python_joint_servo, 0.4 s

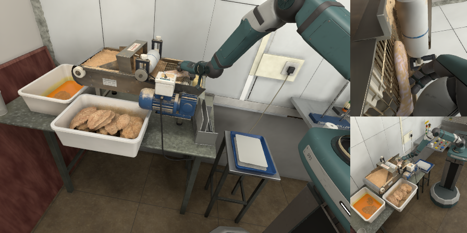R joints 61 58 89 -35 -40, 412 -645 1045, -6 -68 -73, 83 -44 34, 61, tips 15 12 124, 20 93 125, 4 83 125. Torso joints 815. Base. Camera 514 280 1465, -7 -80 -60, -99 -1 12
arm.servo_j([1.058, 1.019, 1.548, -0.612, -0.696])
arm.gripper.move(0.061)
arm.move_thumb(0.015, 0.012, 0.124)
arm.move_index(0.020, 0.093, 0.125)
arm.move_middle(0.004, 0.083, 0.125)
torso.move(0.815)
base.move(0.000, 0.000, 0.000)

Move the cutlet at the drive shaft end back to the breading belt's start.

arm.servo_j([1.054, 0.998, 1.480, -0.397, -0.697])
arm.gripper.move(0.033)
arm.move_thumb(0.016, 0.027, 0.123)
arm.move_index(0.021, 0.076, 0.125)
arm.move_middle(0.004, 0.074, 0.124)
